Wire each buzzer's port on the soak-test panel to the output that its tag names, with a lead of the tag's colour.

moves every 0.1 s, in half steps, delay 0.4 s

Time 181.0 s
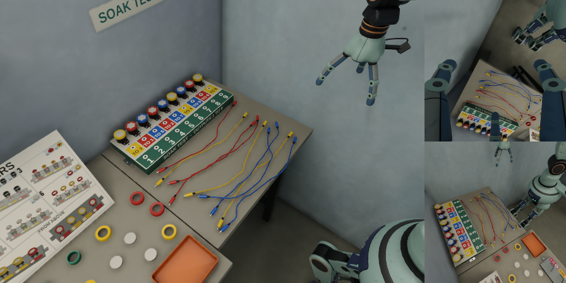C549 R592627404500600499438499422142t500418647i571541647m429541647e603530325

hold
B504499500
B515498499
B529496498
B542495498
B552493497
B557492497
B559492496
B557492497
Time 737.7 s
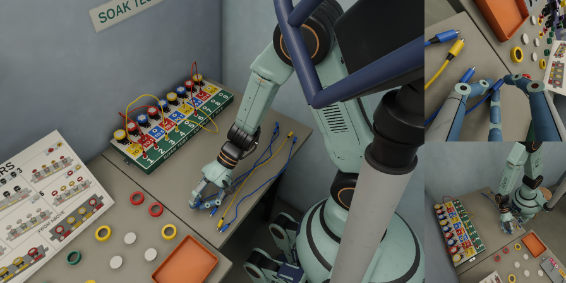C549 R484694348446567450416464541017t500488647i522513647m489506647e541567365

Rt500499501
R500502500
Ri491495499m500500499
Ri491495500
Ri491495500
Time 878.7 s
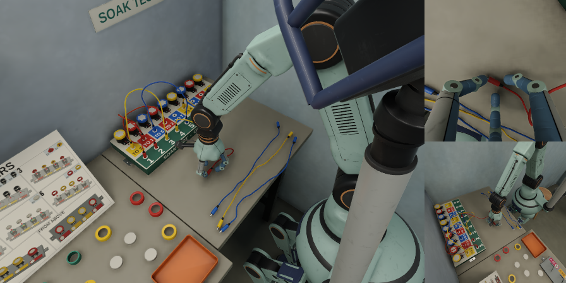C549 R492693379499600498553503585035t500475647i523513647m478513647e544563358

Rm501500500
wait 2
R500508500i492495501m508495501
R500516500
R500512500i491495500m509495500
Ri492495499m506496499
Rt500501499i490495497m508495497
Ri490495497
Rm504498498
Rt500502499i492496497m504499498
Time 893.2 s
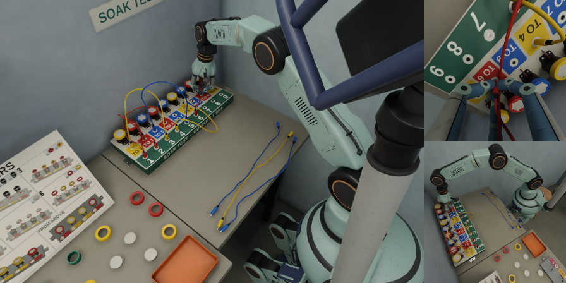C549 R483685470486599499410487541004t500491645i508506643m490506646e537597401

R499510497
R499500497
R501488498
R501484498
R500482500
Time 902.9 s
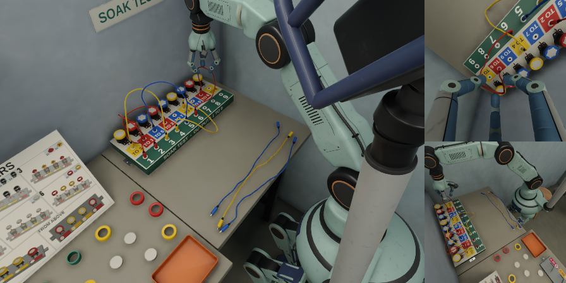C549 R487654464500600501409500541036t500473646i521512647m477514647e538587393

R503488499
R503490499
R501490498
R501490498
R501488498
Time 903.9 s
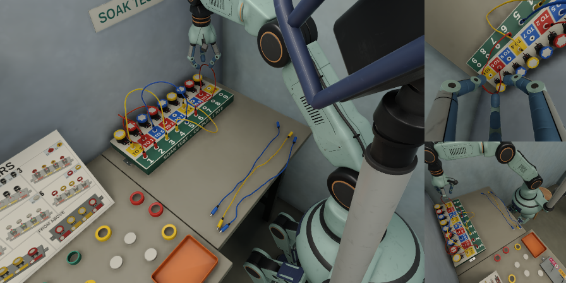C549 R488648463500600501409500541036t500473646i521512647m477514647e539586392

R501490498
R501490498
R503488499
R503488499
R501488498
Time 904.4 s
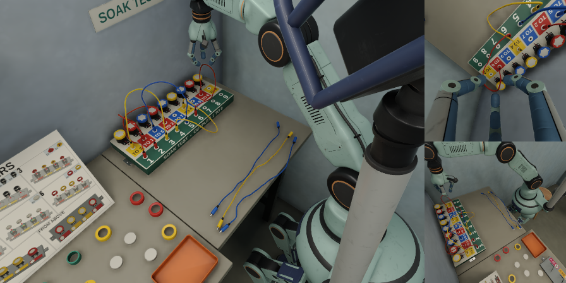C549 R488644463500600501409500541036t500473646i521512647m477514647e539585392

R501490498
R501490498
R503488499
R503488499
R501490498
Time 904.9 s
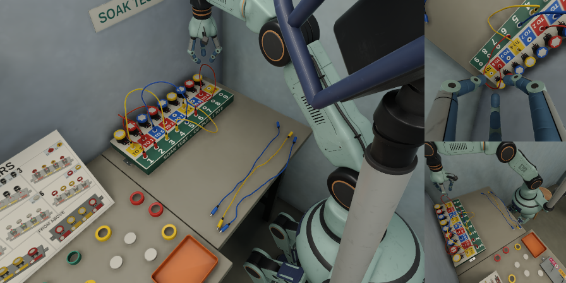C549 R488641463500600501409500541036t500473646i521512647m477514647e539584392

R500490500
R500488500
R503490499
R501490498
R501488498
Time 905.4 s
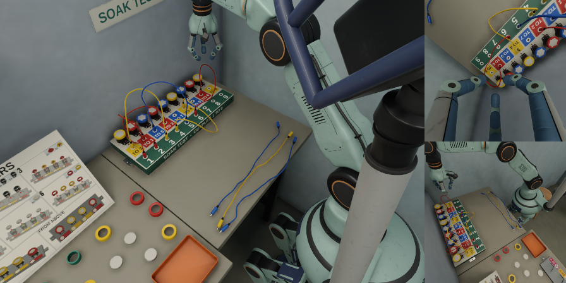C549 R489638462500600501409500541036t500473646i521512647m477514647e540584391

R501488498
R503488499
R503490499
R501490498
R501488498
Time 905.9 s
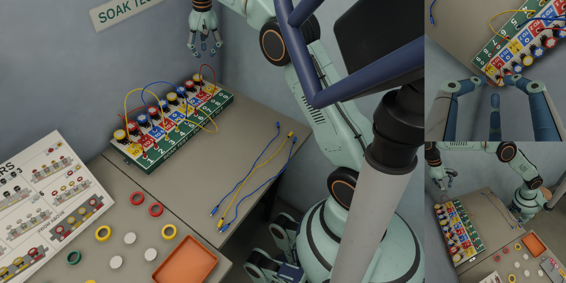C549 R489635462500600501409500541036t500473646i521512647m477514647e540584391

R501492498
hold
R500500500
hold
hold
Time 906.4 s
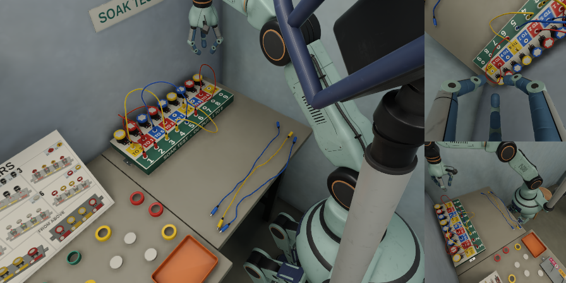C549 R489632461500600501409500541036t500473646i521512647m477514647e540584391

R503494499
R504484495
R507472481
R508468465500496500500
R508480435500494500500
R505502411497492501500
R504516396497492501500
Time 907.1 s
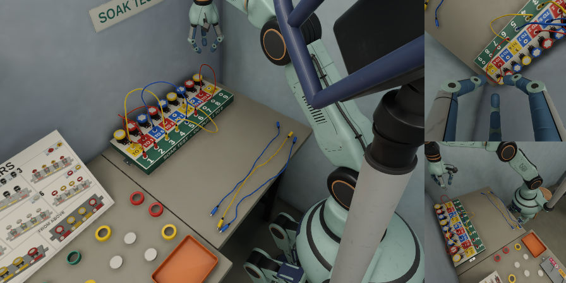C549 R490630461500600501409500541036t500473646i521512647m477514647e540583391

R502526395500492500500
R502534395500492500500
R503538398498492499500
R504540402498492499500
R503546399497492501500
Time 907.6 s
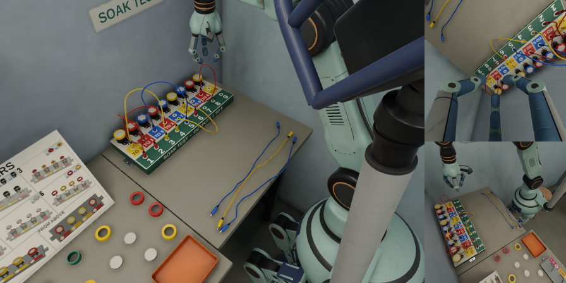C549 R491629439499600500406499535036t500473646i521512647m477514647e547568375

R502548401497492501500
R502550403498492499500
R502552403498492499500
R503552406497492501500
R503550406497492501500
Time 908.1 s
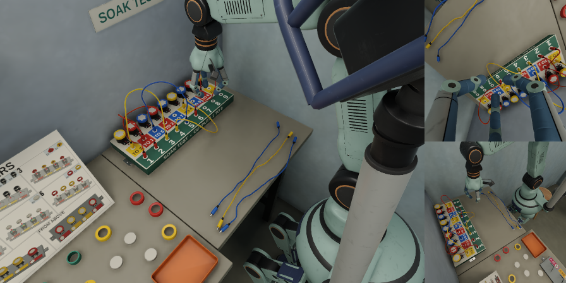C549 R492640411499600500404499528036t500473646i521512647m477514647e557557358

R502550403497492501500
R502552403497492501500
R502552403497492501500
R502552403497492501500
R502552408497492501500
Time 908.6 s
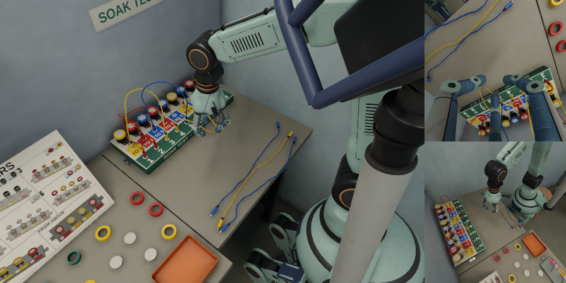C549 R493654385499600500402499520036t500473646i521512647m477514647e563554350

R502558414498492499500
R501562424498494499500
R500562445497494501500
R501556466497494501500
R500544481
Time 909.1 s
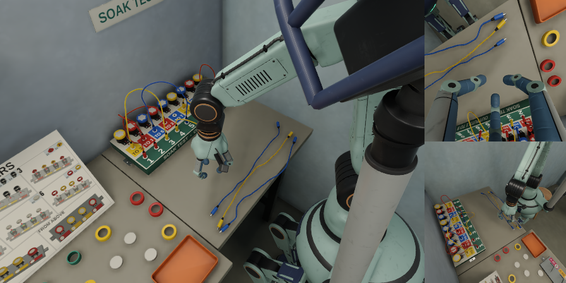C549 R493669359498600499401498513036t500473646i521512647m477514647e564554348

R498528493
R500514500
hold
R500500500
hold
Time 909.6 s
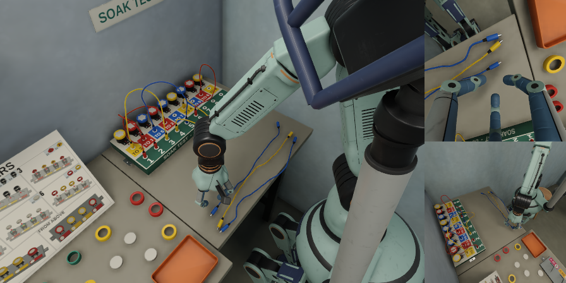C549 R493683348499600498400499508036t500473646i521512647m477514647e555556348

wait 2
R506510494
R513520486
R514530484
R512534485
R507530492
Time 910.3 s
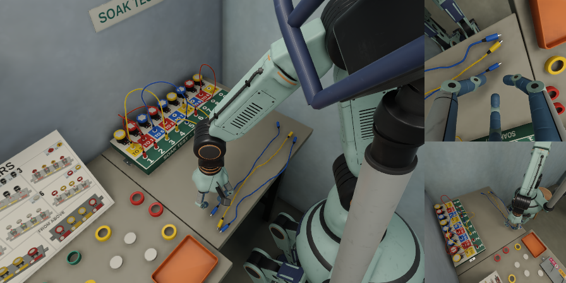C549 R493684348498600498400499508036t500473646i521512647m477514647e553557348

R503522497
hold
hold
hold
Rt500501500m501500500
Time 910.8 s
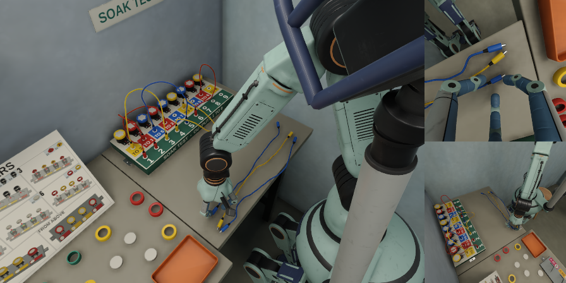C549 R496692344498600498400499508036t500473646i521512647m477514647e549558348

hold
hold
Rm501499500
Rt500501500
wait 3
Rt500501500
hold
hold
R500510500t500512500m507496501
R500516500
R498510499m508495501
R500504500t500504500m508495499
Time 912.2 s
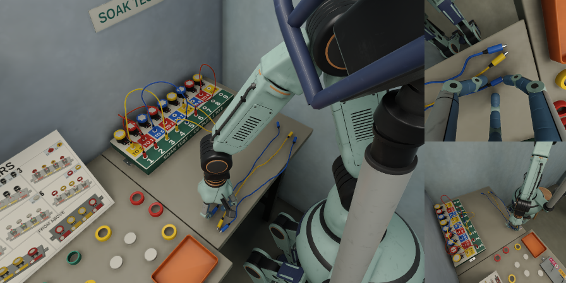C549 R497693344498600498400499508033t500476646i521512647m478513647e548559348

Rm510494498
Rm510494498
Rt500502500m511494497
Rt500504500i499499500m511494496
Rt500505499m510495495
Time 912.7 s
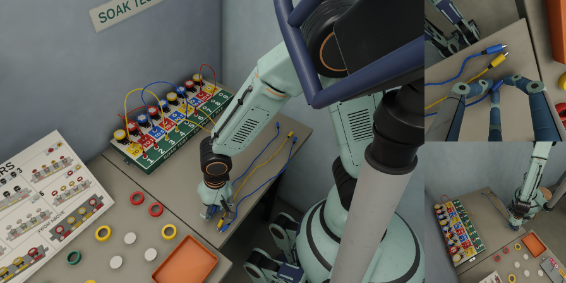C549 R496695344498600498400498508020t500487646i521513647m486508648e546559348

Rt500507498m507497495
R500504500498500499500t500508496i497499499m503499496
R500502500495500502500t500508495i496499499m500500498
R502502501489500507500
R504500501481500512500
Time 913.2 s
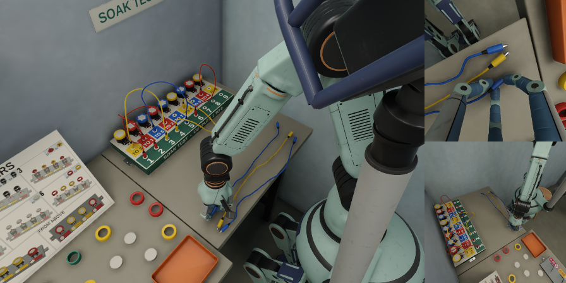C549 R497695344498600498400498508017t500487648i522512647m491505648e546559348

R503498503473500518500t500496502i500498500m501496500
R502498505469500521500t500493503i500497499m502493499
R504498508469500521500t500491504i501496499m503491499
R504500506469498523500m503491498
R502500505469498523500t500497502i500498499m504493497
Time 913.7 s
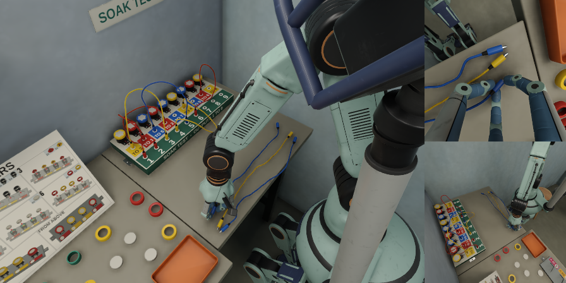C549 R497695344493599490401494509016t500491645i521514647m489509647e548559349

R501502504467500522500t500500501i499501500m505496496
R501504503469500521500t500504499i499502501m505500496
R502504501480500514500t500508497i500503501m504504497
Rt500510495m503506498
R499500497t500511494i499501500m501505499
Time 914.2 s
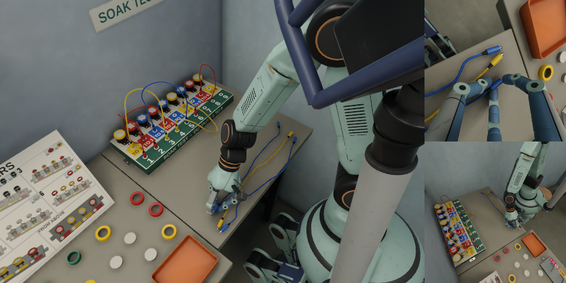C549 R497694345474589462404477513018t500484648i522510646m489502647e550559355

Rt500509494i498501500m500502501
Rt500505496i497500499m498497502
R500500500t500500499i497498499m497491502
Rt500492503i496496498m497489501
Rt500485507i497495498m499496500
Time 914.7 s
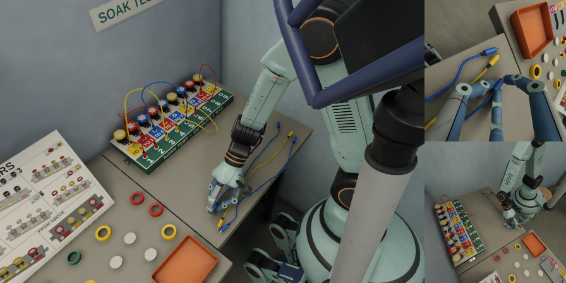C549 R497694345465579450406470518016t500491645i522513647m492510645e546562361

Rt500490505i500498499m501501499
R500500500497500501500t500498502i502501501m503506499
R501500503489500507500t500504499m502504499
R501502503480500514500t500508498m501502500
R502502505477500517500t500504499m500499500
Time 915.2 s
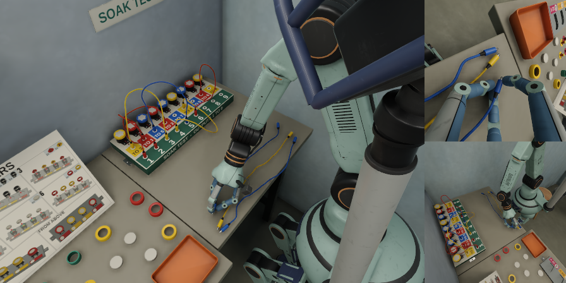C549 R497694345465579450406470517015t500488645i519511646m488502647e546562361

R502502505475500517500t500501500
R503502503475500517500m500499500
R501502503478500516500t500498500
R501500503486500510500
hold
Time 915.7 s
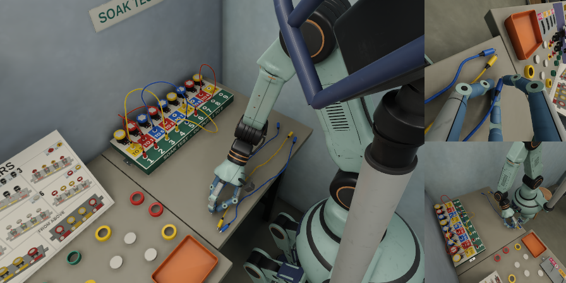C549 R497693345459569441409464521014t500490646i521512647m490507647e543566367

hold
hold
hold
hold
Ri491495500
